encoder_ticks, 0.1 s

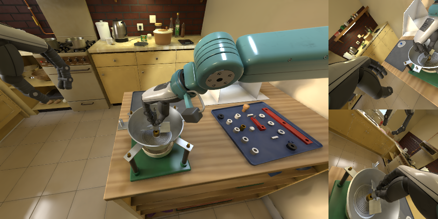R joints 124 27 -97 119 87 -48 37, 418 37 1039, 3 7 -100, 46 89 7, 1, tips 15 38 124, 24 52 125, 6 57 125. L joints 133 67 -71 130 100 -98 59, 382 244 1163, 0 -1 -100, -99 14 0, 35, tips 15 -22 124, 24 -72 125, 6 -72 125. Torso joints 239. Base. Camera 180 3 1299, 74 2 -67, 3 -100 0
3461,2358,949,3400,3038,1498,2466,1,15,38,124,24,52,125,6,57,125,3565,2807,1235,3532,3190,937,2715,35,15,-22,124,24,-72,125,6,-72,125,239,0,0,2048

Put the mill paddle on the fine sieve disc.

3457,2354,949,3393,3052,1493,2457,0,14,47,121,23,52,124,5,49,121,3565,2807,1235,3532,3190,937,2715,35,15,-22,124,24,-72,125,6,-73,125,239,0,0,2048
